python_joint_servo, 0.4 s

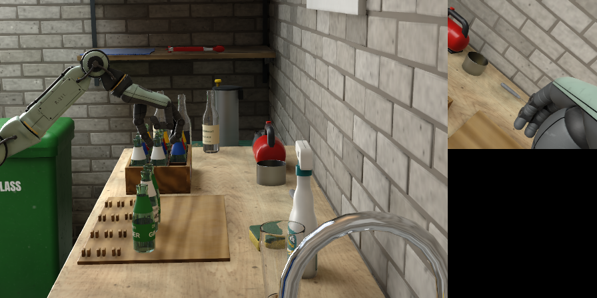R joints 59 14 119 -4 -86 4, 376 -490 1095, 7 -15 -99, 42 -89 17, 41, tips 19 26 149, 30 86 150, 8 86 150, -14 49 79. Torso joints 770. Base. Camera -1303 -1178 1466, 93 29 -22, 29 -96 -1
arm.servo_j([1.033, 0.241, 2.073, -0.073, -1.501, 0.071])
arm.gripper.move(0.041)
arm.move_thumb(0.019, 0.026, 0.149)
arm.move_index(0.030, 0.086, 0.150)
arm.move_middle(0.008, 0.086, 0.150)
arm.move_ring(-0.014, 0.049, 0.079)
torso.move(0.770)
base.move(0.000, 0.000, 0.000)

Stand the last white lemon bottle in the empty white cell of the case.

arm.servo_j([1.218, 0.187, 2.150, -0.026, -1.514, 0.022])
arm.gripper.move(0.042)
